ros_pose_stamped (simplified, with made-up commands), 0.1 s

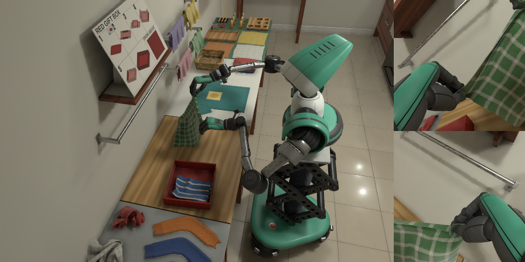R 642 -121 280, 43 37 -82, 78 30 54, 0, tips 13 43 124, 22 49 125, 3 51 127, -12 46 122, -28 49 109. L 542 81 202, 65 5 -75, -75 -8 -66, 0, tips 15 -46 123, 23 -53 126, 6 -51 126, -12 -47 122, -28 -49 109. Base. Camera 209 1222 1303, 22 -70 -68, -97 -26 -6
right_pose: {position: {x: 0.6418, y: -0.1213, z: 0.2802}, orientation: {x: 0.518, y: 0.803, z: 0.285, w: 0.083}}
right_gripper: {position: 0.0000}
right_thumb: {thumb_x: 0.0133, thumb_y: 0.0433, thumb_z: 0.1240}
right_index: {index_x: 0.0219, index_y: 0.0485, index_z: 0.1251}
right_middle: {middle_x: 0.0033, middle_y: 0.0511, middle_z: 0.1271}
right_ring: {ring_x: -0.0122, ring_y: 0.0464, ring_z: 0.1219}
right_little: {little_x: -0.0278, little_y: 0.0494, little_z: 0.1094}
left_pose: {position: {x: 0.5424, y: 0.0806, z: 0.2015}, orientation: {x: -0.695, y: 0.628, z: -0.240, w: 0.255}}
left_gripper: {position: 0.0000}
left_thumb: {thumb_x: 0.0149, thumb_y: -0.0459, thumb_z: 0.1234}
left_index: {index_x: 0.0233, index_y: -0.0527, index_z: 0.1264}
left_middle: {middle_x: 0.0056, middle_y: -0.0506, middle_z: 0.1261}
left_ring: {ring_x: -0.0124, ring_y: -0.0468, ring_z: 0.1218}
left_little: {little_x: -0.0276, little_y: -0.0493, little_z: 0.1091}
base: {forward: 0.0000, left: 0.0000, turn_left: 0.000}

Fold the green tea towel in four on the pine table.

right_pose: {position: {x: 0.6283, y: -0.1292, z: 0.2687}, orientation: {x: 0.495, y: 0.819, z: 0.273, w: 0.097}}
right_thumb: {thumb_x: 0.0213, thumb_y: 0.0850, thumb_z: 0.0969}
right_index: {index_x: 0.0176, index_y: 0.0244, index_z: 0.1117}
right_middle: {middle_x: 0.0056, middle_y: 0.0359, middle_z: 0.1173}
right_little: {little_x: -0.0277, little_y: 0.0493, little_z: 0.1094}
left_pose: {position: {x: 0.5277, y: 0.0862, z: 0.1839}, orientation: {x: -0.701, y: 0.627, z: -0.226, w: 0.255}}
left_thumb: {thumb_x: 0.0212, thumb_y: -0.0845, thumb_z: 0.0976}
left_index: {index_x: 0.0174, index_y: -0.0246, index_z: 0.1120}
left_middle: {middle_x: 0.0048, middle_y: -0.0365, middle_z: 0.1183}
left_ring: {ring_x: -0.0124, ring_y: -0.0474, ring_z: 0.1217}
left_little: {little_x: -0.0276, little_y: -0.0492, little_z: 0.1091}
